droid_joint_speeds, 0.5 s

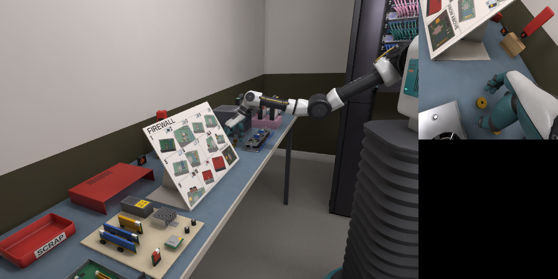R joints 49 15 53 30 -71 -34, 658 -325 39, 0 0 -100, 91 40 0, 57, tips 15 11 125, 24 83 126, 7 83 126, -10 40 66, -22 39 59. Torso joints 395. Base. Camera 563 857 479, 18 -92 -34, -98 -16 -6

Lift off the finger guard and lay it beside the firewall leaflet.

[-0.09, 0.37, 0.30, 0.68, -0.61, -0.70, 0.01, 0.000, -0.014, 0.000, 0.000, 0.015, 0.000, 0.000, 0.015, 0.000, 0.000, 0.000, 0.000, 0.000, 0.000, 0.000, 0.000, 0.000, 0.000, 0.000]
